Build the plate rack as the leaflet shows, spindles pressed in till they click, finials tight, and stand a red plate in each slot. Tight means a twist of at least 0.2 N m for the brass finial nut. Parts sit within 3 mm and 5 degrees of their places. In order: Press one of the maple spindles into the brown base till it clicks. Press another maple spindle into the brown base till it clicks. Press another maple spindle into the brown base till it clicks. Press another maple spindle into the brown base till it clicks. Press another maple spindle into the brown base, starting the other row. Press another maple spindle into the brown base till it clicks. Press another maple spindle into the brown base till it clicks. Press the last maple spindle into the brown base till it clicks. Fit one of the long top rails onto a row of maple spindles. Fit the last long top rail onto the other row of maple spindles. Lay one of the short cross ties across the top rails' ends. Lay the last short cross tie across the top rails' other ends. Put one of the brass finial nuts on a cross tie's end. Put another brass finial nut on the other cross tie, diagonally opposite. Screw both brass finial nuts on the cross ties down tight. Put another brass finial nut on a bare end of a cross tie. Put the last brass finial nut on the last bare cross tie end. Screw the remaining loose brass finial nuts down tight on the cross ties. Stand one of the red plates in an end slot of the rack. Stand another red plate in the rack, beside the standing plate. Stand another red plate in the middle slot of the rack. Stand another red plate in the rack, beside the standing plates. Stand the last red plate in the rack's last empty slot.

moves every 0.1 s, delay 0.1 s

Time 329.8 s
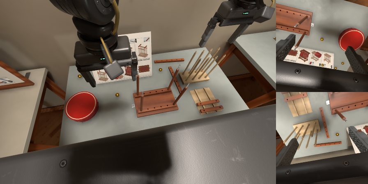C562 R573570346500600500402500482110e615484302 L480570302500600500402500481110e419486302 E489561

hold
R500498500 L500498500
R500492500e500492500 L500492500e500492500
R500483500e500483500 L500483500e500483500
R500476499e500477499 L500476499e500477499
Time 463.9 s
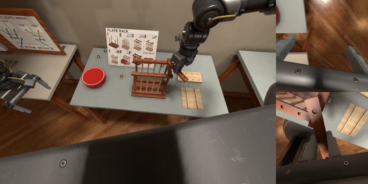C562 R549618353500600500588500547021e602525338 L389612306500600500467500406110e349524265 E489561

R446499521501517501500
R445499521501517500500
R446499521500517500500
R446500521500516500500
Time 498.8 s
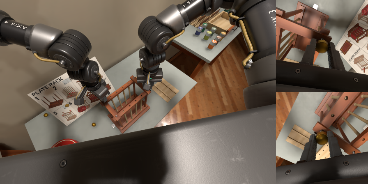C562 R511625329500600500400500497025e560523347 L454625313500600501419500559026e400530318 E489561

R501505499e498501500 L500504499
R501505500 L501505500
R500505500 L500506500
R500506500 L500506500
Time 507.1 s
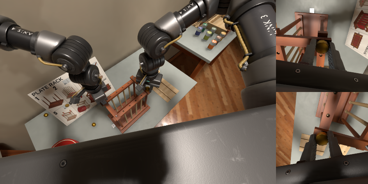C562 R511629329500600500408500540025e559527347 L454629313500600500452500588026e400533318 E489561

R500500500500558500500 L500500500501557501500
R500500500500557500500e500501500 L500500500501557500500
R500500500500557500500 L500500500500557500500
R500500500500557500500 L500500500500557500500e502496500
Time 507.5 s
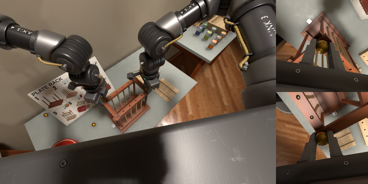C562 R511629329500600500467500594025e560528348 L454629313500600500531500595026e400532318 E489561

R500500500500557500500 L500500500501557500500
R500500500500557500500 L500500500501557500500
R500500500500557499500 L500499500500557500500
R500500500500558499500e499502500 L500499500500558500500e502497500
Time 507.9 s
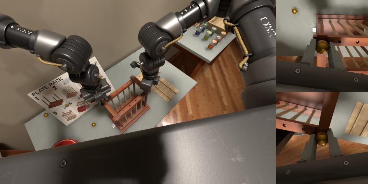C562 R511629329500600500545500589025e560530348 L454629313500600500590500543026e400532318 E489561

R500500500500557500500 L500499500501557500500
R500500500501557500500 L500499500501557500500
R500499500500557499500 L500499500500557500500
R500499500500557499500e499501500 L500499500500558501500e502496501
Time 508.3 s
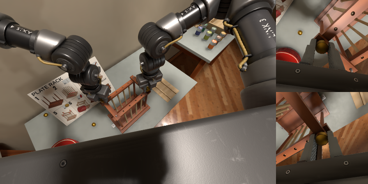C562 R511629329500600500596500529025e561531348 L454629313500600501593500464026e400531318 E489561

R500499500500557500500 L500499500501558501500
R500499500500558500500 L500499500500558500500
R500499500500557499500e498501499 L500499500500556500500e501497500
R500499500500558499500 L500499500500557500500
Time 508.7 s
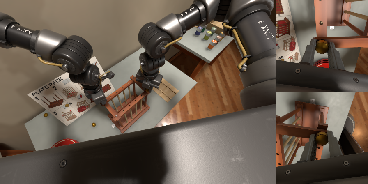C562 R511629329500600500587500451025e562533349 L454629313500600500538500407026e401531318 E489561

R500499500500557499500 L500499500500557500500
R500499500500557500500 L500499500501557500500
R500499500500557500500e499501499 L500499500501558500500e502496500
R500499500500557500500 L500499500500557500500
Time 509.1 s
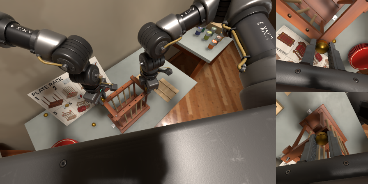C562 R511629329500600500524500403025e562534349 L454629313500600500459500409026e401530318 E489561

R500499500500555500500 L500499500500555500500
R500499500500545500500 L500499500500545500500
R500499500500532500510 L500499500501532500510
R500499500500517500500 L500499500501516500508
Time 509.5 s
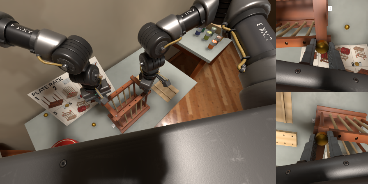C562 R511629329500600500452500412025e562536349 L454629313501600500408500461026e401530318 E489561

L500499500500506500500
hold
R500500500500496500500 L500500500500496500500
R500500500500477500500 L500500500500477500500e502498500
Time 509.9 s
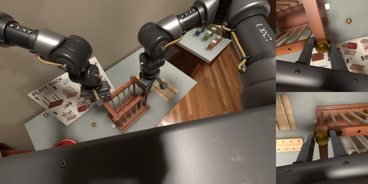C562 R511629329500600500439500421035e562536349 L454629313501600500403501475034e401530318 E489561

R500500500500456500500e497495499 L500500499500456500500
R500500499500444500500 L500500499500444500500
R500500499500442500500 L500500499500442500500
R500500499500443500500 L500500500500443500500
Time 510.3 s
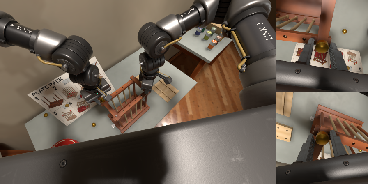C562 R511629329500600500486500401035e562535349 L454629313500600501428501430034e401530318 E489561

R500500500500442500500e498495499 L499500501500442500500e499500500
R500500500500442500500 L500500500500442500500
R500500500500442500500 L500499500500442499500
R500499500500442500500 L500500499500443499500e499500499
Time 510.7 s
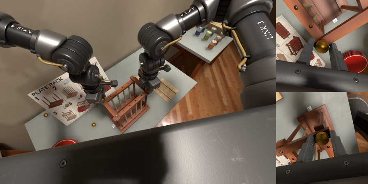C562 R511629329500600500563500422035e561533349 L454629313500600500502500400034e401530318 E489561

R500499500500442500500 L500500500500442500500
R500500500500442500500e497494499 L500500500500442500500
R501500500500442500500 L500499500500442500500
R500500500500443500500 L500500500500443500500
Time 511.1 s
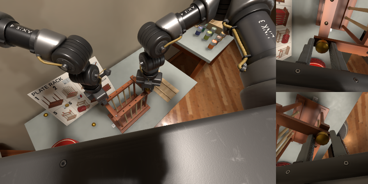C562 R511629329500600500600500493035e561532348 L454629313500600500574500433034e401530318 E489561

R500500499500443500500 L500500500500443500500
R500500500500442500500e498495499 L500500500500442500500e500500500
R500500500500442500500 L500500500500442500500
R500499500500442500500 L500500499500442500500
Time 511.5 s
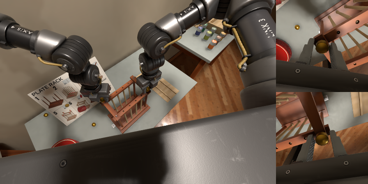C562 R511629329500600500574500567035e560531348 L454629313500600500600500508034e400532318 E489561

R500499499499442500500 L500500499500442499500
R500500500499442500500e499495499 L500500500500442499500e500500500
R500500500500443500500 L500500500500442500500
R500500500500442501500 L500499500500442500500
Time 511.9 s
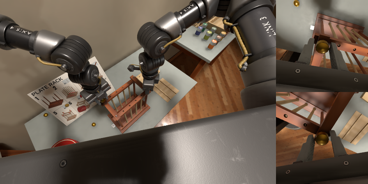C562 R511629329501600500501500600035e559529348 L454629313501600501562499578034e400532318 E489561

R500500500500442501500 L501500499500442500500
R500500500500443500500e499495499 L501500500500443500500e500500501
R500500500500442500500 L501500500499442499500
R500499500500442500500 L500499500500443499500
